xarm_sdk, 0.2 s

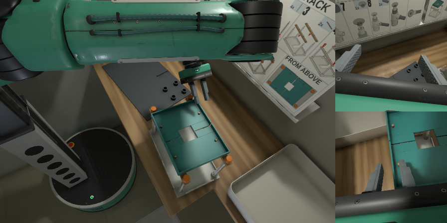R 509 -331 1048, -13 -77 -63, -99 15 1, 30. L 556 154 1233, 75 -45 -48, -54 -84 -6, 110. Base. Camera 137 -609 1610, 34 44 -83, 84 -54 6
right.set_servo_cartesian([508.8, -330.9, 1047.6, 179.2, -51.2, -98.2])
right.set_gripper_position(235)
left.set_servo_cartesian([556.1, 153.8, 1233.3, -172.9, -61.1, -39.2])
left.set_gripper_position(850)
base.move(0.0, 0.0, 0.0)

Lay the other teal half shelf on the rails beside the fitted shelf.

right.set_servo_cartesian([512.5, -307.7, 1091.6, 179.1, -51.3, -98.2])
right.set_gripper_position(432)
left.set_servo_cartesian([555.9, 154.2, 1233.2, -173.0, -61.1, -39.2])
